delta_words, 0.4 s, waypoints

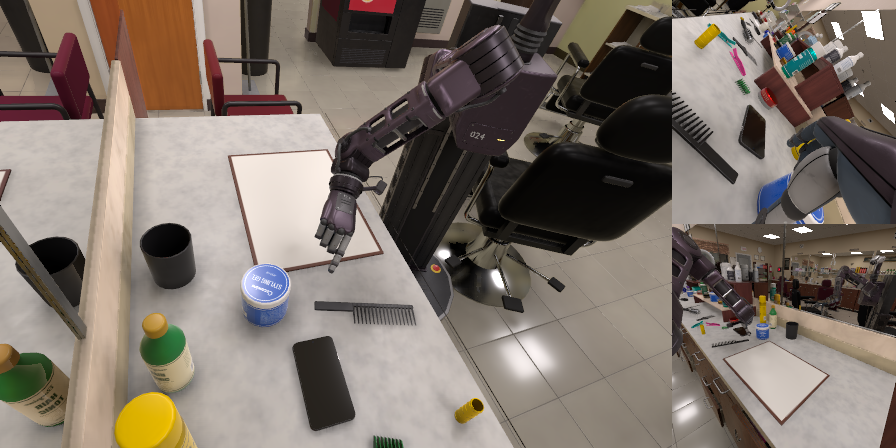R 78 516 422, -24 92 -32, 3 -32 -95, 61, tips 13 -11 103, 13 89 104, 5 37 63, -8 33 56, -18 32 51. Camera 622, 12 71 69, 99 -17 0

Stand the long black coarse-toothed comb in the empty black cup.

R right 15 near 2 tipnear 3 ccw 5 tipright 1 close 1t500500500i500500500m500500500r500500500l500500500
